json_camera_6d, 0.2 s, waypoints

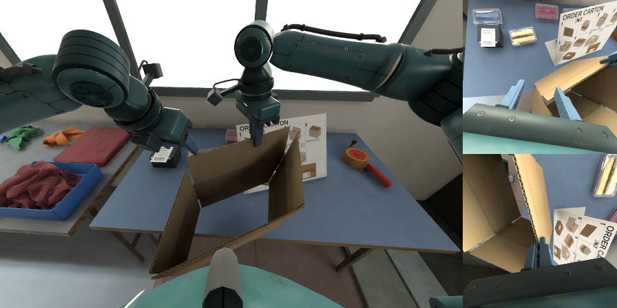R 63 -35 425, 11 73 68, -40 -60 70, 3. L -116 -18 377, 17 35 92, 95 20 -25, 61. Base. Head -2 41. Camera 618, 0 -75 -66
{"right": {"position": [0.063, -0.035, 0.425], "rotation": [-0.910, 0.346, -0.228, -0.400, -0.595, 0.696], "gripper": 0.003}, "left": {"position": [-0.116, -0.018, 0.377], "rotation": [0.271, -0.915, 0.298, 0.948, 0.199, -0.248], "gripper": 0.061}, "base": [0.000, 0.000, 0.000], "head": [-0.035, 0.716]}

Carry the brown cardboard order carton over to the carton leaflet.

{"right": {"position": [0.063, -0.035, 0.423], "rotation": [-0.909, 0.338, -0.243, -0.406, -0.592, 0.697], "gripper": 0.000}, "left": {"position": [-0.116, -0.018, 0.378], "rotation": [0.273, -0.914, 0.299, 0.948, 0.203, -0.244], "gripper": 0.060}, "base": [0.010, -0.035, -0.011], "head": [-0.035, 0.716]}
